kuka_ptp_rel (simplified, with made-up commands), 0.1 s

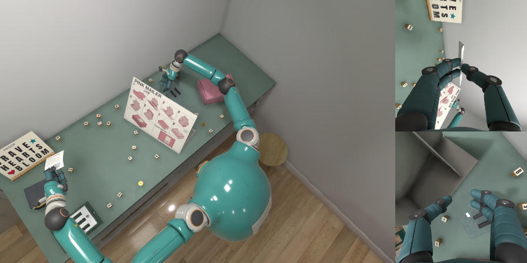R joints 95 62 -52 57 106 -85 61, 661 -271 948, 13 46 -88, 73 -65 -24, 34, tips 0 -26 146, 12 25 146, -12 25 147. L joints 136 109 -102 90 -51 40 -18, 617 436 1166, 81 -38 -45, 46 -6 88, 0, tips 0 8 145, 12 -6 147, -12 -6 146. Torso joints 412. Base. Camera 117 335 2133, 16 -39 -91, -78 -61 12

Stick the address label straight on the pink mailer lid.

R: PTP_REL {A1 -0.02, A2 0.02, A3 0.01, A4 0.05, A5 0.01, A6 0.01, A7 0.02}
R: GRIP(34.3)
L: PTP_REL {A1 1.33, A2 -0.86, A3 1.63, A4 1.43, A5 -3.01, A6 2.00, A7 5.81}
